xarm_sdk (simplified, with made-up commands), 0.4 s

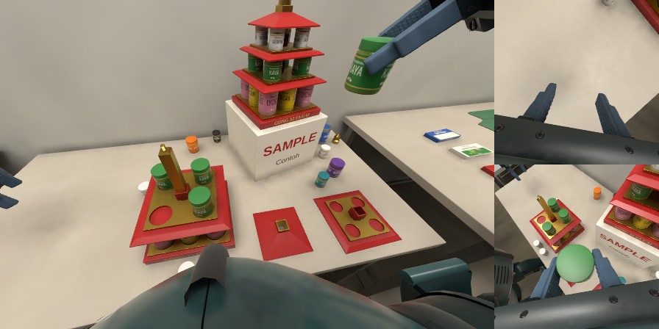R 334 -222 1149, 33 58 -75, 87 -49 0, 47. L 412 457 908, 9 -15 -98, -86 -50 0, 61. Base. Head -10 44. Camera 110 -14 1197, 71 -12 -69, -17 -99 0
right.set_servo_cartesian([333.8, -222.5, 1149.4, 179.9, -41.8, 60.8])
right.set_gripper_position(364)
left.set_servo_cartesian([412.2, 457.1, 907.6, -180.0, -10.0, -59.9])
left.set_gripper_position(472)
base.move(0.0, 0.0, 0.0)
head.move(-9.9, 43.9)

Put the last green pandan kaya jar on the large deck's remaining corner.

right.set_servo_cartesian([337.2, -110.1, 1157.9, 180.1, -42.0, 60.6])
right.set_gripper_position(278)
left.set_servo_cartesian([412.1, 456.9, 907.4, -180.0, -10.1, -59.9])
base.move(-0.1, 0.0, 0.0)
